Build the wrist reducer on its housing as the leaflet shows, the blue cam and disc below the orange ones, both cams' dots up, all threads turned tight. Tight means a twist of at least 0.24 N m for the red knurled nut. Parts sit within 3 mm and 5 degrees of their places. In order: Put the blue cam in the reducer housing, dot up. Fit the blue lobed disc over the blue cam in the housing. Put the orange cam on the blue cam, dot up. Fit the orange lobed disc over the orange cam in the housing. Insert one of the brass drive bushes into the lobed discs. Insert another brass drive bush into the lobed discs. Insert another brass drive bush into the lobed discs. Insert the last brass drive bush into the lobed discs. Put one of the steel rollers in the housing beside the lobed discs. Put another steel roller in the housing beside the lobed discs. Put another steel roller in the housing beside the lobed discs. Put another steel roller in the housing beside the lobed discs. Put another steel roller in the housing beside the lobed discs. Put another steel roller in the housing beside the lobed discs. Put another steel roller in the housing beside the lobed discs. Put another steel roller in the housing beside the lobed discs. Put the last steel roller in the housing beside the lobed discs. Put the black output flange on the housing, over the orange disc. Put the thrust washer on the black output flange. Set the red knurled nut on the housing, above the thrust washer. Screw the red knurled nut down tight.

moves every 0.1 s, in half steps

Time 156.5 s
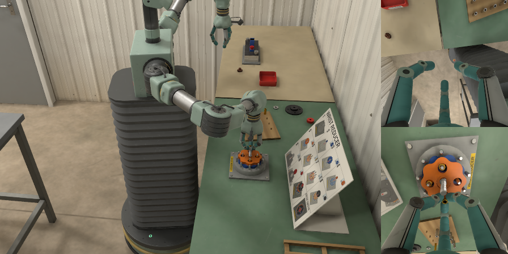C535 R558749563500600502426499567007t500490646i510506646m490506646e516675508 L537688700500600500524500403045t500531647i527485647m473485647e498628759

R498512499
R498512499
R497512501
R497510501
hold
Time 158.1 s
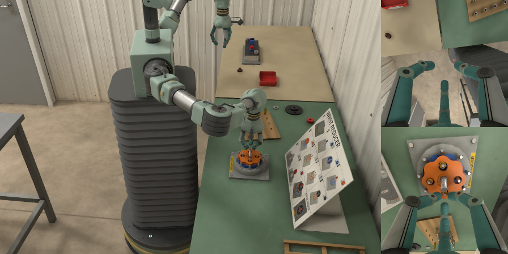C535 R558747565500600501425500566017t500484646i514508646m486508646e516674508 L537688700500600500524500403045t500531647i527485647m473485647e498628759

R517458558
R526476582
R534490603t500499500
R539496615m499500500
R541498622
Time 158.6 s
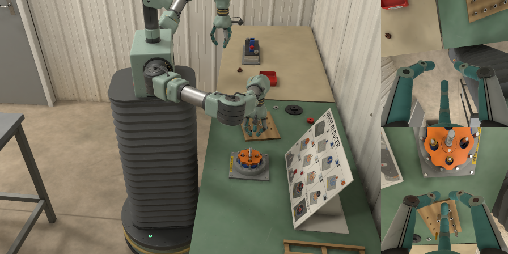C535 R565743584500600500425500567021t500481647i516509647m484509647e530673521 L538688700500600500524500403045t500531647i527485647m473485647e498628759

R540498624e578502609
R538500624
R539498622
R541500622
R541498622
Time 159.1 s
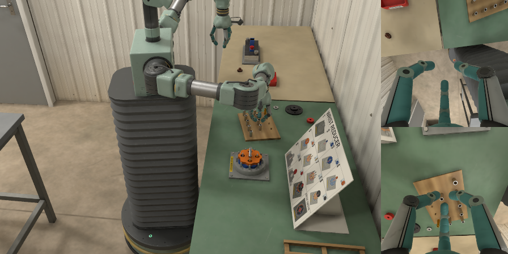C535 R575743611500600500425500566022t500481647i516510647m484509647e545673545 L537688700500600500524500403045t500531647i527485647m473485647e498628759

R541498622501502498500
R539498620
R539498620
R539498620
R537500615
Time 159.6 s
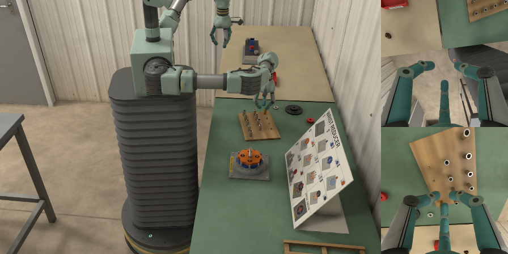C535 R585743637500600500426500567022t500481647i516510647m484509647e552674572 L537688700500600500524500403045t500531647i527485647m473485647e498628759

R534502603
R528512583
R520522561
R512534535
R505538516
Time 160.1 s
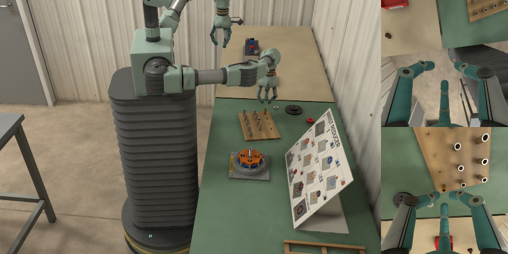C535 R590748653500600500426500567022t500481647i516510647m484509647e552677593 L537688700500600499524499403045t500531647i527485647m473485647e498627759

R501528504
R498514499
hold
hold
hold
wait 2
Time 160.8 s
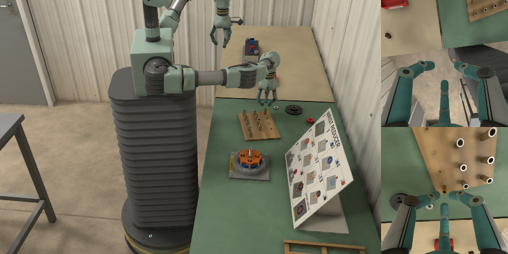C535 R590751653500600500426500567022t500481647i516510647m484509647e551680595 L537688700500600499524499403045t500531647i527485647m473485647e498628759

R497496497
R496496494
hold
hold
hold
R498510499
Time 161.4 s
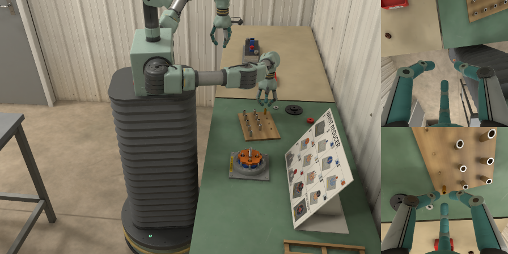C535 R590751653500600500426500567022t500481647i516510647m484509647e552680594 L537688700500600499524499403045t500531647i527485647m473485647e498628759

R498524499
R498536499
R498536499500502500500
R499532497
R497524497t500505500i496498500m504498500
